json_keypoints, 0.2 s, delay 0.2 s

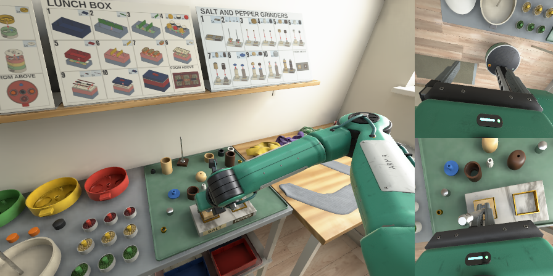R 501 -183 78, 50 0 -87, 0 -100 0, 6. L 335 383 336, 0 0 -100, 0 -100 0, 110. Base. Head -22 30. Camera 138 -33 568, 80 -32 -50, -37 -93 0
{"right": {"points": [441.0, -183.5, 182.0, 500.6, -170.5, 77.8, 500.6, -196.4, 77.8]}, "left": {"points": [335.8, 383.1, 455.5, 335.5, 317.9, 335.6, 335.4, 447.9, 335.4]}, "base": [0.0, 0.0, 0.000], "head": [-0.382, 0.524]}

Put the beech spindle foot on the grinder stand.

{"right": {"points": [440.8, -183.3, 172.7, 500.3, -173.3, 68.5, 500.3, -193.3, 68.5]}, "left": {"points": [335.7, 383.2, 455.4, 335.5, 318.1, 335.5, 335.3, 448.1, 335.4]}, "base": [0.0, -0.1, 0.000], "head": [-0.382, 0.525]}
